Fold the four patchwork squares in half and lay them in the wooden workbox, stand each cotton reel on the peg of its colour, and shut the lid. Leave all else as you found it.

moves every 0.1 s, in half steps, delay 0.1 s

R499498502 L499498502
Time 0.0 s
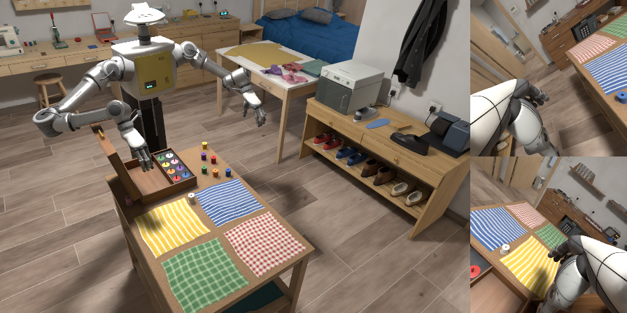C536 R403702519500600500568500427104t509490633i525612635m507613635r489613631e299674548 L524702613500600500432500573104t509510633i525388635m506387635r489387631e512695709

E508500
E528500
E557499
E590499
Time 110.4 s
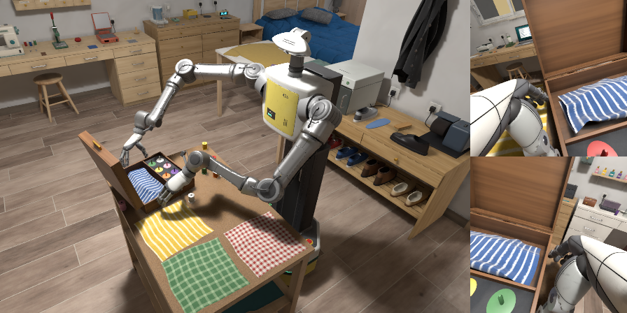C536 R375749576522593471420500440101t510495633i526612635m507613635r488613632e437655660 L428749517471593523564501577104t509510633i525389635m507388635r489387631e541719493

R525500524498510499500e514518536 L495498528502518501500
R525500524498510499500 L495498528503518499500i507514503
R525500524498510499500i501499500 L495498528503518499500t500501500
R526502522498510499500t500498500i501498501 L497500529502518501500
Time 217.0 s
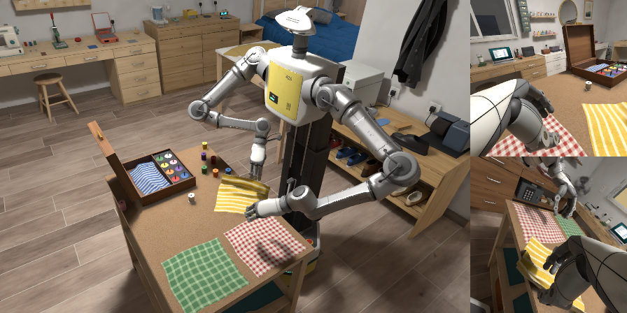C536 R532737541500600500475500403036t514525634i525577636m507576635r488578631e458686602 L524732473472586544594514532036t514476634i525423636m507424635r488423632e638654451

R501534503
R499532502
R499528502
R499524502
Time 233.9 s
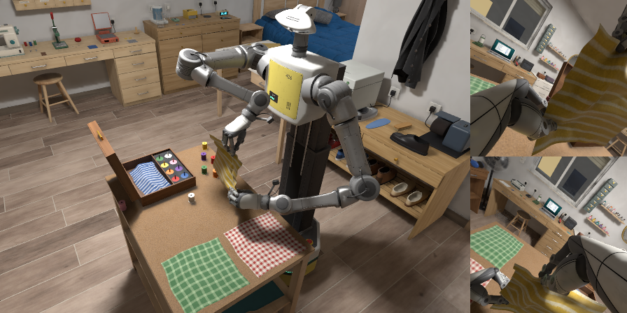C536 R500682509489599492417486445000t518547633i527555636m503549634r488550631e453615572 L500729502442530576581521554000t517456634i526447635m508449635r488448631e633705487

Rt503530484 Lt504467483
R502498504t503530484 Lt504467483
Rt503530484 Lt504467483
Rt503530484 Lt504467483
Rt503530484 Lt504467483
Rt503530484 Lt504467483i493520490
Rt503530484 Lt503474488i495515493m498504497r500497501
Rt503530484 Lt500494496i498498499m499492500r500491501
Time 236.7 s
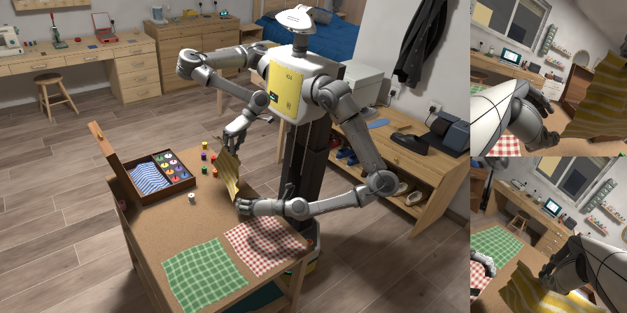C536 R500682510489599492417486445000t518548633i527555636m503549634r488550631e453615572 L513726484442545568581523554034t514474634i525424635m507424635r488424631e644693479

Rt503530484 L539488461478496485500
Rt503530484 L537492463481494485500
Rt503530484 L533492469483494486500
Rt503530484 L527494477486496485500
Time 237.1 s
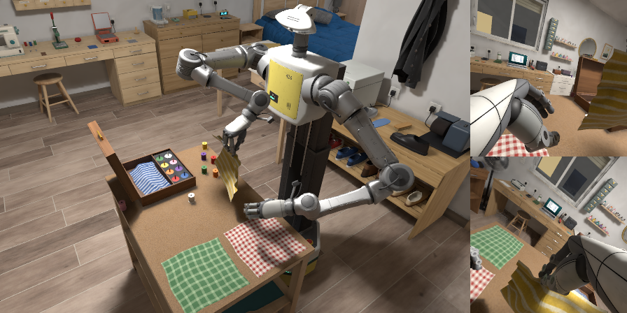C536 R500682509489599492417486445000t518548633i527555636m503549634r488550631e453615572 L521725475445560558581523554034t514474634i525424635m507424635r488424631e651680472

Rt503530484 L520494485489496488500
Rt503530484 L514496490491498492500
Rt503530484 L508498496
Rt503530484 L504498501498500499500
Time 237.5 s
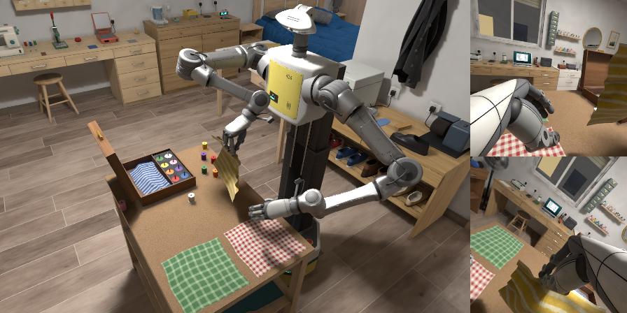C536 R500682510489599492417486445000t518548633i527555636m503549634r488550631e453615572 L525725471448568552581521554034t514474634i525424635m507424635r488424631e654671468

Rt503530484
Rt503530484
Rt503530484
Rt503530484
Rt503530484
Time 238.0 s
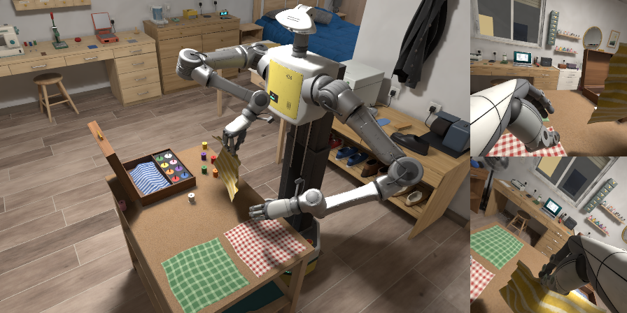C536 R500682510489599492417486445000t518548633i527555636m503549634r488550631e453615572 L526725471449569551581521554034t514474634i525424635m507424635r488424631e654670468

Rt503530484
Rt503530484
Rt503530484
Rt503530484
Rt503530484
R498498503t503530484 L498498503
R496498502t503530484 L496498502 B499501500
R493498503t503530484 L493498503 B497502500
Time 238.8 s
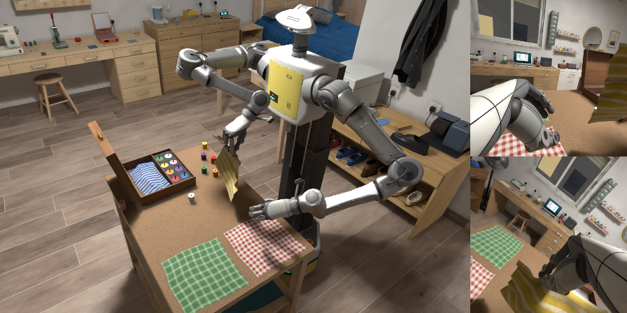C536 R500682510489599492417486445000t518548633i527555636m503549634r488550631e453615572 L525725471449569551582521554034t514474634i525424635m507424635r488424631e654670468

R492498502t503530484 L492498502 B495502500
R489496502t503530484 L490498500 B494503500
R486496503t503530484 L486496500 B493504500
R482498502t503530484 L481498499 B492505500
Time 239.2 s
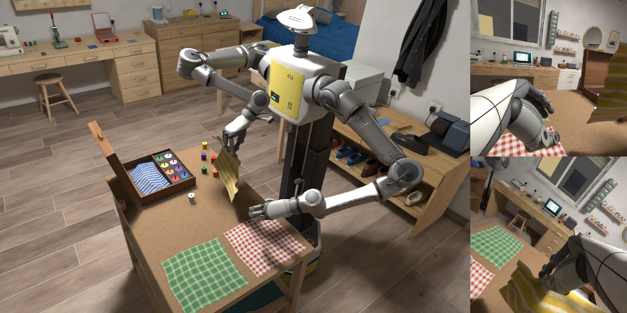C536 R500682509489599492417486445000t518548633i527555636m503549634r488550631e454614574 L525725471449569552582521554034t514474634i525424635m507424635r488424631e654671467

R479500498t503530484 L479498498 B491505500
R477500499t503530484 L477496499 B489505500
R476498500t503530484 L476498500 B488506500
R474496502t503530484 L473498501 B488506500
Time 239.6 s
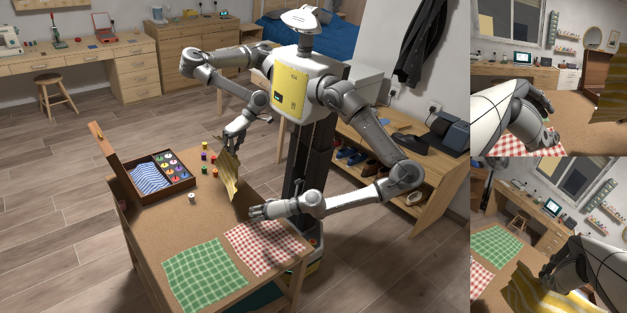C536 R499682509489599492417486445000t518548633i527555636m503549634r488550631e456614577 L525725470449569552582520554034t514474634i525424635m507424635r488424631e654671465

R473498501t503530484 L471498500 B487507500
R468500498t503530484 L471498497 B486507500
R467500499t503530484e488494521 L470496499 B486508500
R470498499t503530484 L470496499 B486508500
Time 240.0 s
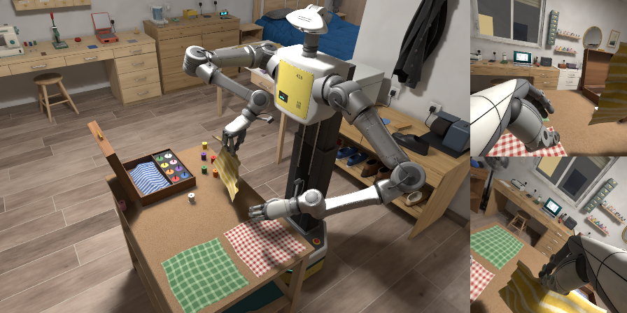C536 R499682509489599492417486445000t518548633i527555636m503549634r488550631e459614582 L525725470449569552582520554034t514474634i525424635m507424635r488424631e655672462

R467496499t503530484 L468496498 B485508500
R467496499t503530484 L468498498 B484508499
R466498501t503530484 L467498499 B484508499
R468498500t503530484 L467496499 B485508500
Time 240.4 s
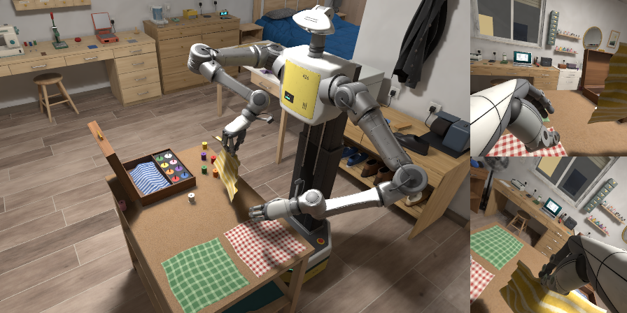C536 R499682509489599492417486445000t518548633i527555636m503549634r488550631e464613587 L525725470449569552582520554034t514474634i525424635m507424635r488424631e655673459

R468498498t503530484 L468498498 B485508500
R469498496t503530484 L468498498 B486508500
R469498499t503530484 L469498499 B486507500
R470498501t503530484e494492515 L471496497 B486507500
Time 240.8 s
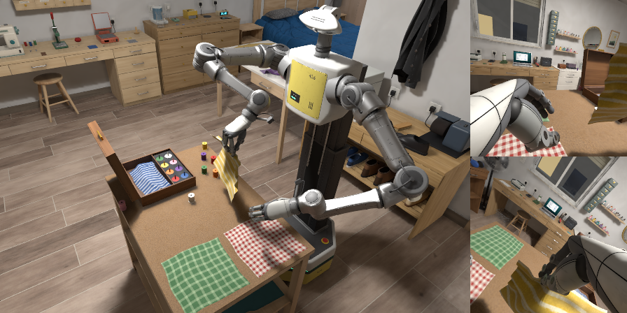C536 R500682509489599492417487445000t518548633i527555636m503549634r488550631e469614592 L525725470449568552582520554034t514474634i525424635m507424635r488424631e655673457

R473498501t503530484e493496514 L471498500 B487507500
R476496500t503530484e495498511 L474498502 B488506500
R477498499t503530484 L477498499 B489505500
R476500500t503530484 L479498498 B490505500
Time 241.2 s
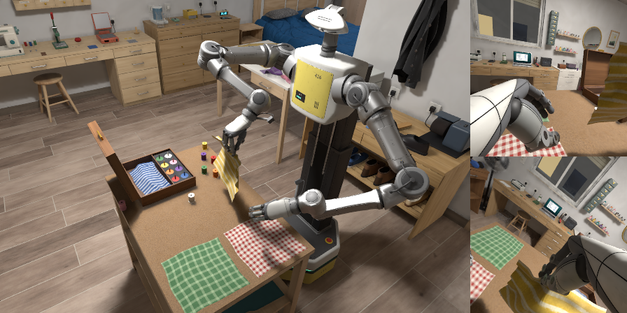C536 R500681509489599492417486445000t518548633i527555636m503549634r488550631e474613596 L525725470449568552582521554034t514474634i525424635m507424635r488424631e655674456

R480498501t503530484 L483496500 B492505500
R484498502t503530484 L484498502 B493504500
R487500501t503530484 L486498500 B493503500
R489500502t503530484 L490498500 B495503500
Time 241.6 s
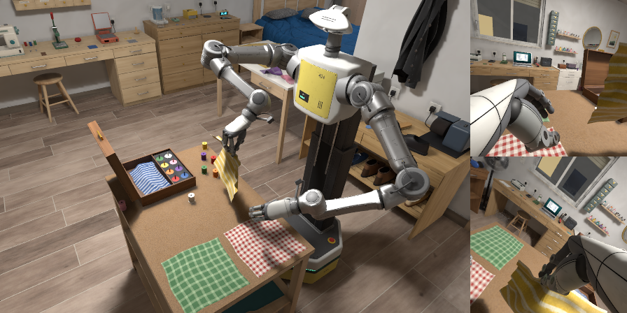C536 R500682509489599492417486445000t518548633i527555636m503549634r488550631e477613598 L525725470449568552582521554034t514474634i525424635m507424635r488424631e656674456

R493498503t503530484 L493496503 B496502500
Rt503530484
Rt503530484
R499498504t503530484
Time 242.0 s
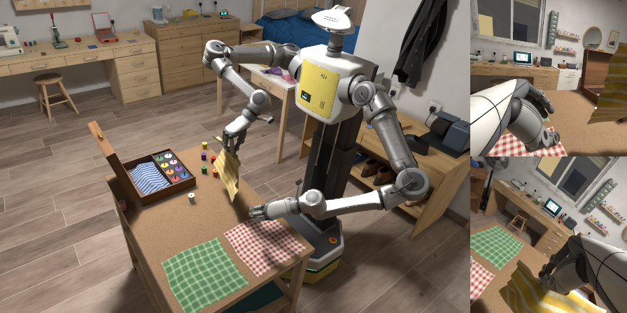C536 R500682509489599492417486446000t518548633i527555636m503549634r488550631e479613600 L525725470449569552582521554034t514474634i525424635m507424635r488424631e656674455

Rt503530484
Rt503530484
Rt503530484
Rt503530484 L501498503
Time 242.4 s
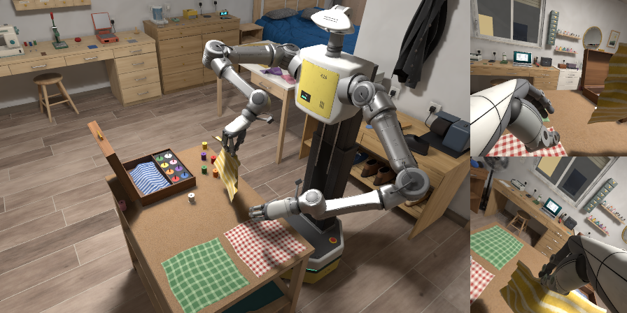C536 R499682509489599492417486446000t518548633i527555636m503549634r488550631e479613600 L525725470449569552582520554034t514474634i525424635m507424635r488424631e656674455

Rt503530484
Rt503530484
Rt503530484
Rt503530484
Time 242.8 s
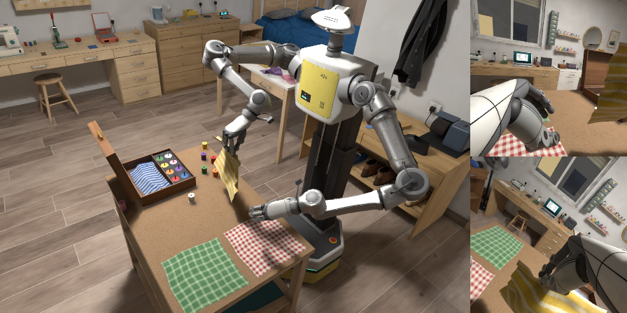C536 R500682509489599492417486446000t518548633i527555636m503549634r488550631e479613600 L525725470449569552582521554034t514474634i525424635m507424635r488424631e656674456

Rt503530484
R498500499t503530484
R493504493t503530484
R487510487t503530484
R482514480t503530484
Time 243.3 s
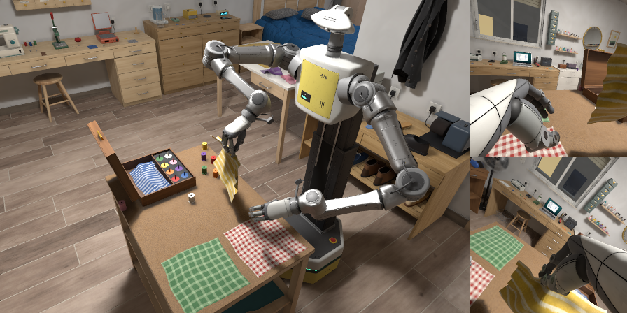C536 R499682508489599492417486445000t518548633i527555636m503549634r488550631e479613599 L525725470449569552582521554034t514474634i525424635m507424635r488424631e656674456

R477522473t503530484
R474528468t503530484
R475536469t503530484
R480542472t503530484e507528478
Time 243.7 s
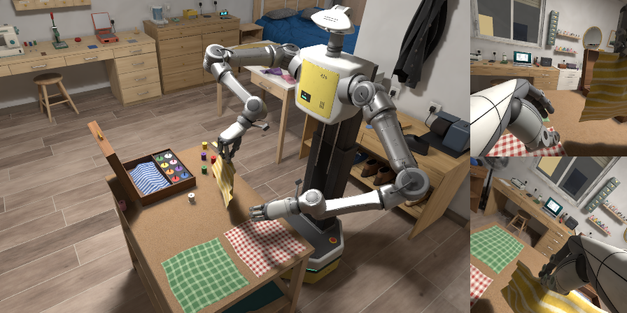C536 R495686503489599493417487445000t518548633i527555636m503549634r488550631e479617596 L525725470449569552582521554034t514474634i525424635m507424635r488424631e656674455

R485548475498500503500t503530484
R491552482497500505500t503530484
R496556488493498507500t503530484
R498556492489500512500t503530484
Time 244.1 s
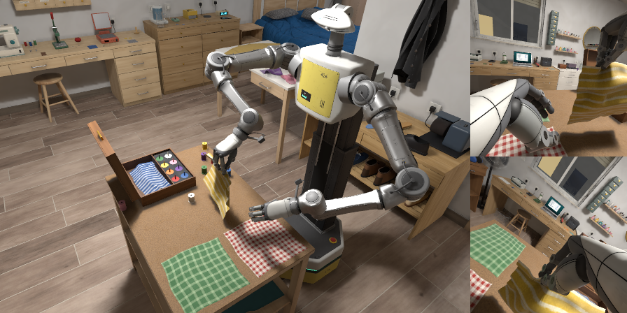C536 R491697496487599492417485445000t518548633i527555636m503549634r488550631e481624592 L525725470449569552582521554034t514474634i525424635m507424635r488424631e656674456

R504554501489500517500t503530484e511550483
R517552511488500518500t503530484
R530544520486500517500t503530484
R541536528487502515500t503530484
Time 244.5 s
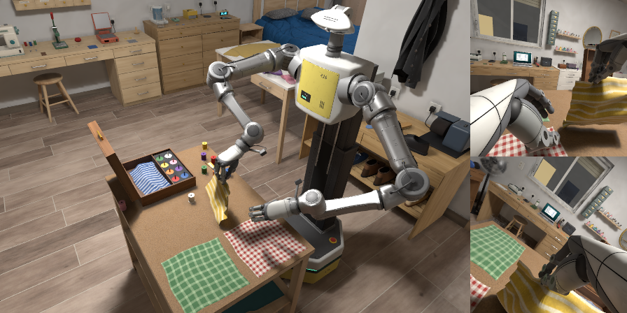C536 R491709495477596485420473447000t518548633i527555636m503549634r488550631e483635590 L525725470449569552582521554034t514474634i525424635m507424635r488424631e656674455

R545530533490502515500t503530484e513544492
R547526534491502513500t503530484e516538487
R548528532491502513500t503530484e517538485
R545530533490502515500t503530484e520544485
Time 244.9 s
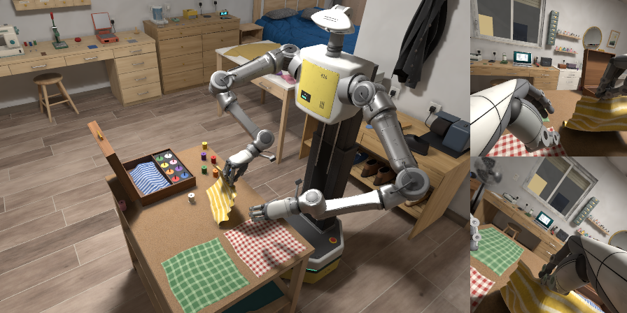C536 R500716501467592478423460450000t518548633i527555636m503549634r488550631e485644588 L525725470449569552582521554034t514474634i525424635m507424635r488424631e656674456

R545534533492502516500t503530484e525552485
R542536531490502518500t503530484e527552485
R542538531489502517500t503530484e530554484
R543538529489502517500t503530484e532554485
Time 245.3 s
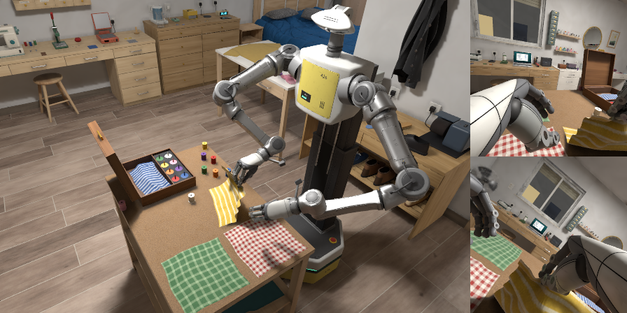C536 R508721506458587473427450454000t518548633i527555636m503549634r488550631e490654585 L525725470449569552582521554034t514474634i525424635m507424635r488424631e656674455

R541538528490502515500t503530484e534566496
R540540527492502516500t503530484e537584513
R540542530490502518500t503530484e540596527
R540542530489502517500t503530484e545596533
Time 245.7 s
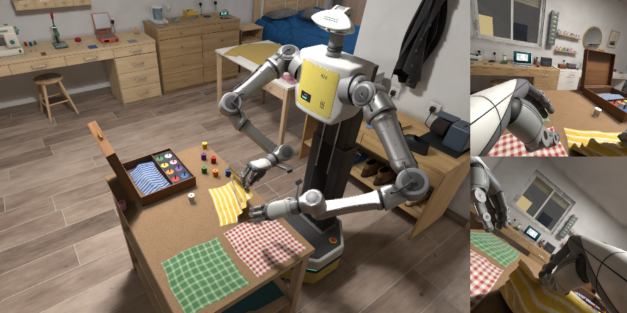C536 R517730512447578467434437459000t518548633i527555636m503549634r488550631e497669585 L525725470449569552582521554034t514474634i525424635m507424635r488424631e656674455

R539542529488502518500t503529484e547594537
R539542529488502518500t503529484e554596546
R539544529490500518500t503529485e557590548
R537544527490500518500t503529485e559576545
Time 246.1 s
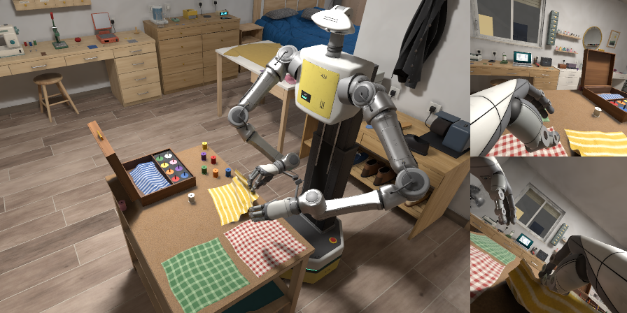C536 R524738516438569462441427465000t518548633i527555636m503549634r488550631e508689592 L525725470449569552582521554034t514474634i525424635m507424635r488424631e656674455

R534546525490500515500t503529485e560568540
R532548524491500510500t503529485e560562540
R527546521493500510500t503529485e555552537
R522540517494500508500t503529485e548542532
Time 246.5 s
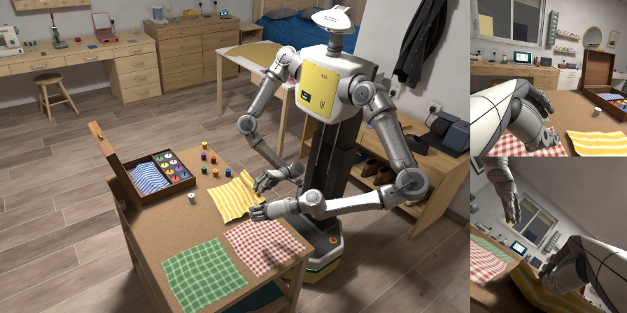C536 R532748522430558458450418471000t518548633i527555636m503549634r488550631e520704601 L525725470449569552582521554034t514474634i525424635m507424635r488424631e656674455

R517532514t503529485e538532526
R512522511498500503500t503529485e528522519
R507514507t503529485e517512511
Rt503529485
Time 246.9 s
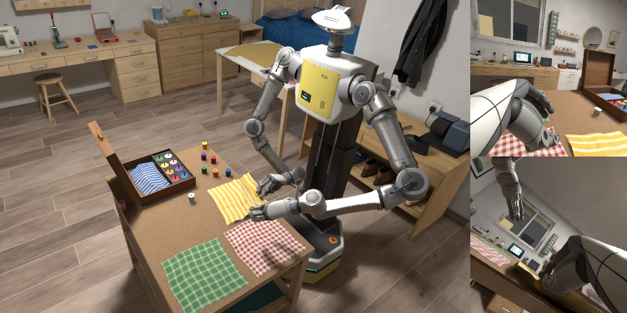C536 R535755524427553457454415473000t518548633i527555636m503549634r488550631e529711607 L525725470449569552582521554034t514474634i525424635m507424635r488424631e656674455

Rt503529485
Rt503529485
Rt503529485
Rt503529485
Rt503529485
R499500502t503529485
Rt503529485
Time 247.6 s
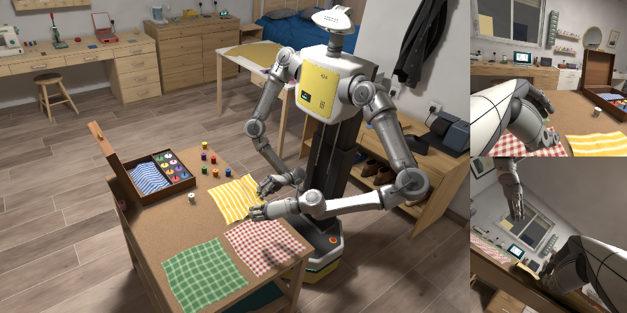C536 R536756524427553457455415473000t518548633i527555636m503549634r488550631e530712607 L525725470449569552582521554034t514474634i525424635m507424635r488424631e656674455

Rt503529485
Rt503529485
Rt503529485
Rt503528486i493480491m502493496r500502501 Lt500502500i500498500m500498500r500498500
R501496503t499508497i499498499m503507501r500515504 Lt499505500i500494500m500495500r500494500
R501494503t494471504i500530504m503533506r500543505e502504508 Lt499509500i500491500m500491500r500491500
Rt491446501i500552500m503558502r498554501e503504509 Lt498510500i500490500m500490500r500489500
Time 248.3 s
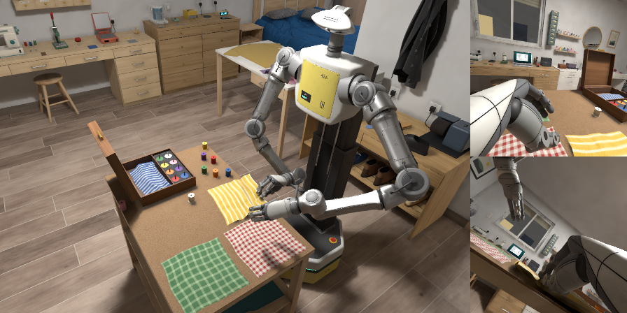C536 R536756524427553457454415473000t518548633i527555636m503550634r488553632e530712607 L525725470449569552582521554038t514476634i525422635m507422635r488422631e656674455

Rt491445499i498545499m502545500r501538497 Lt498511500i500490500m500489500r500489500
R507498507t493456496i497523497m501523497 L499498504t498511500i500489500m500489500r500489500
R517498514t492449492i498513497m500511497r501509497e509510518 Lt498511500i500489500m500489500r500489500
R528494523503498495500t492445489m500507498e515518532 L499498509497500498500t498511499i500489500m500489500r500489500
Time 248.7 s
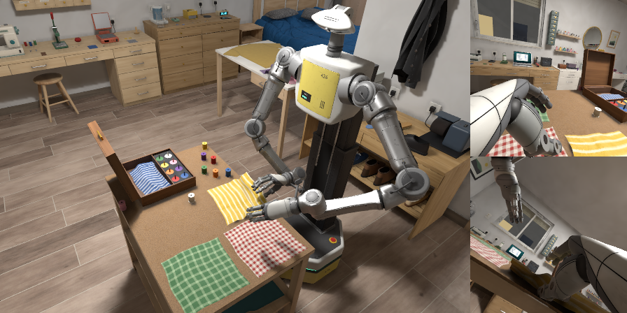C536 R535754524426552457455415474060t515528637i526604637m506604637r489605633e530712608 L525725470449569552582521554064t512489634i525409635m507409635r488408631e655674455

R534488532506498492500t492442486e512518542 L499498516493500496500t498511499i500489500m500489500r500490500
R528478538509498487500t493449485e502516550 L496502524490500491500t498511500i500490500m500489500r500490500
R511460534510500482500t500502501e490508554 L494504527487500487500t499509500i500493500m500491500r500492500
R491454528510500478500t502515506e484504556 L493506529486500485500i500496500
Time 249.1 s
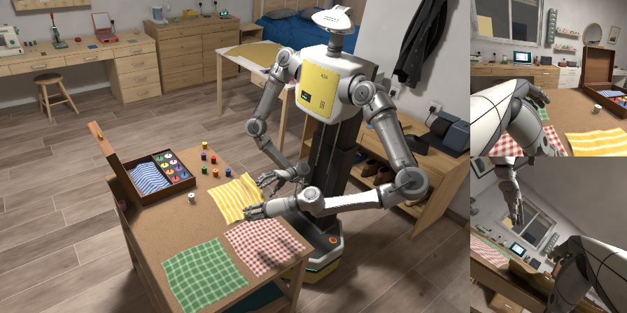C536 R541751529430557458451418470104t507475627i525610636m506611635r488611631e532716617 L525726473451572549582520553094t510504634i525394635m507394636r488394631e653671453

R480450523510500478500t502516507e481500557 L493508529486500485500i500498500
R474452521509498480500t501510504i500501500e486500556 L495508528487500487500
R471458521509498480500e492500555 L495506528489502488500
R471468521509500480500e499502552 L494506530489502488500
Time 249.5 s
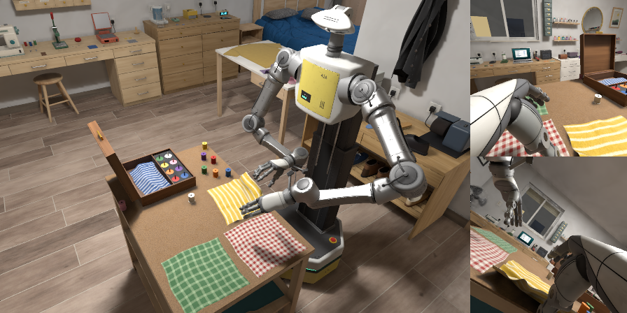C536 R538742534441571463438430464104t509490633i525610636m506611635r488611631e528716629 L524728478458581541584517552103t509508634i525389635m507389636r488389631e645663448

R470476519510500478500e502504547 L494508530488502485500
R463484516508500477500 L494508530488502485500
R458490515507502478500 L493508532487502487500
R454492510509502480500 L492508533486502488500
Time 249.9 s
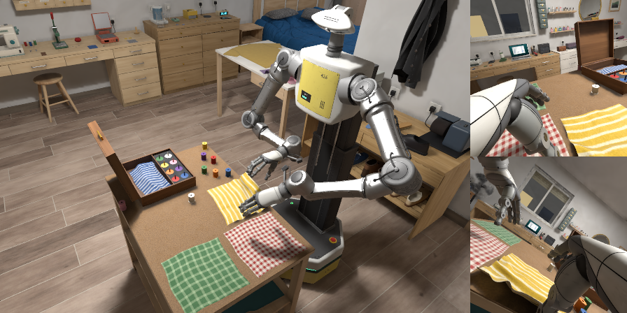C536 R533738538452582468429443459103t509491633i525611635m506611635r488611631e528716639 L523730482466587536586513550103t509508634i525389635m507389636r488389631e636657446

R453494509510502478500 L494506534487502487500e445482496
R449492507510502478500 L492506533487502487500e443482498
R448492506508502477500 L491508535487502487500e443490502
R446494505508502477500 L491510535487504487500e443496505
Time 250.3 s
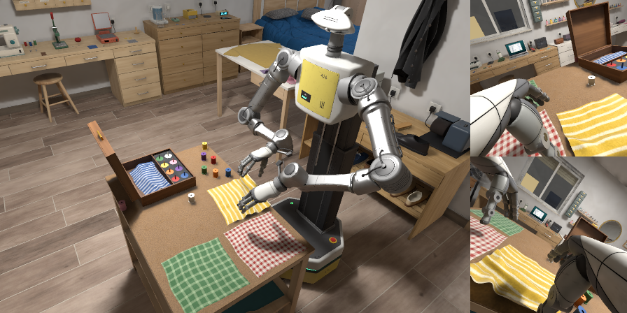C536 R524737540466591475420458457103t509491633i525611635m506611635r488611631e522713643 L522732488474592528587510548103t509508634i525389635m507389636r488389631e626654445

R449496504508502477500 L491510538486504488500e445498506
R449496504509502480500 L490510539488504489500e442502511
R450498502509504480500 L488510540488502489500
R448504501508504477500 L486512542486502488500
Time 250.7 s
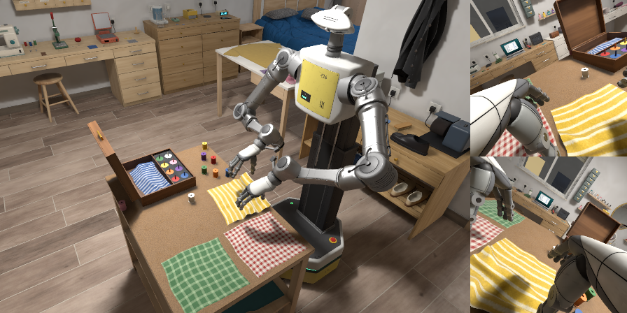C536 R512737541484597482413477456103t509491633i525611635m506611635r488611631e516709644 L520735496484597519589506545103t509508634i525389635m507389636r488389631e614654447

R452510499508502477500 L485514543486502488500
R457520500508502481500e475482498 L488524540490502491500
R467532499505502486500e484488499 L489534534491502492500
R481540499503502492500e496498502 L495542518
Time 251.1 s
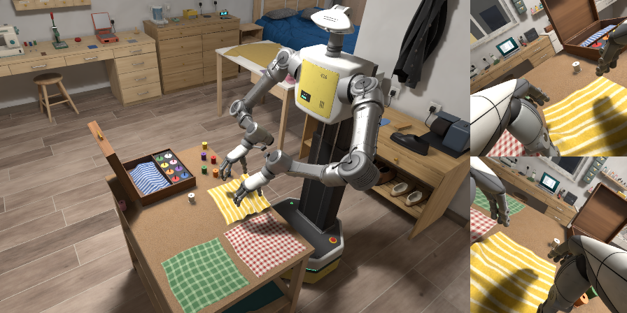C536 R502740541500599489410495456103t509491633i525611635m506611635r488611631e511706644 L517739504492599511590503543103t509508634i525389635m507389636r488389631e602657451

R496540502e508504503 L500542507
R503534502e509506504 L504534501
R503524502 L503522499
R502512501
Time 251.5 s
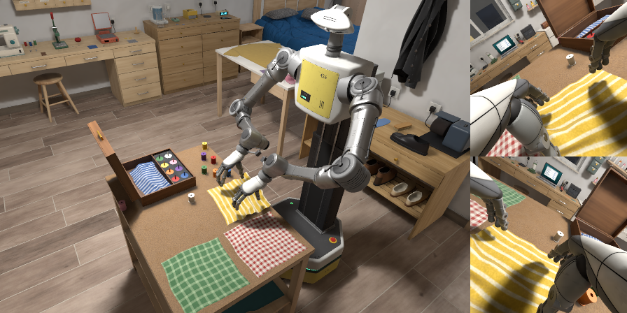C536 R500748541503599490410499457103t509491633i525611635m506611635r488611631e511706645 L516748506494599509590502543103t509508634i525389635m507389636r488389631e599662454

L499502502
hold
hold
hold
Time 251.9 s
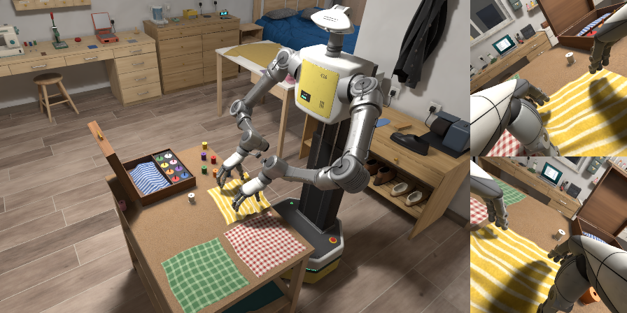C536 R500750541503599490410498457103t509491633i525611635m506611635r488611631e512706645 L516749506494599509590502543103t509508634i525389635m507389636r488389631e599664455

hold
hold
L503498499
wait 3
R503500502 L504500505
R505502503 L507502507
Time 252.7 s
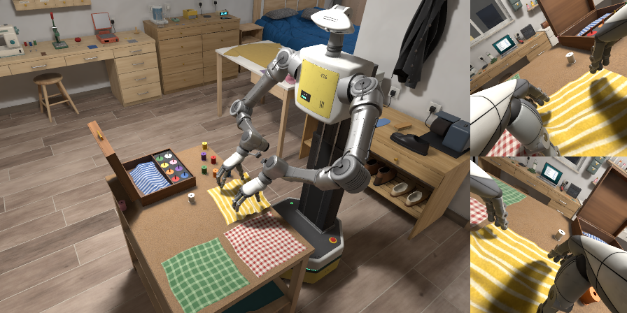C536 R500750541503599490410498457103t509491633i525611635m506611635r488611631e512706645 L516749506494599509590502543103t509508634i525389635m507389636r488389631e600664455

R508504506 L510506507
R511508505500498500500 L512508508500498500500e499504502
R511512505 L512512508
R508518506 L508516506
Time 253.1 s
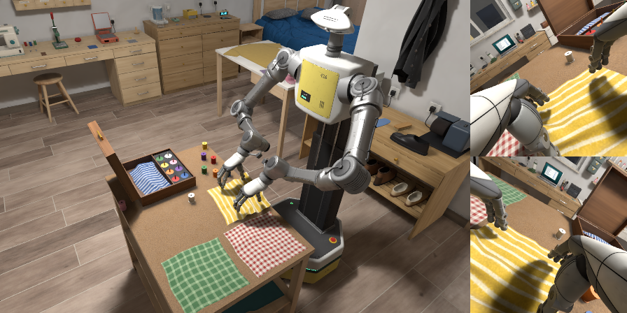C536 R501750541503599490410498457103t509491633i525611635m506611635r488611631e513707646 L518751507494599509590502543103t509508634i525389635m507389636r488389631e600665455

R505520503 L505522503
R503522502 L503522502
R502520501 L502520501
R501516503 L502516501
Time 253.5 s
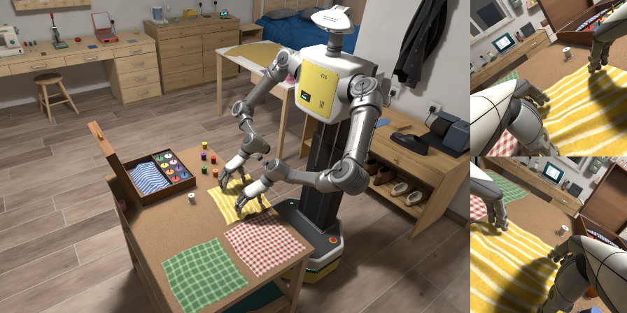C536 R502755542503599490410499456103t509491633i525611635m506611635r488611631e514708647 L519755508494599509590502544103t509508634i525389635m507389636r488389631e601668456

R502510501 L501512503
R502508501 L502508501
hold
hold
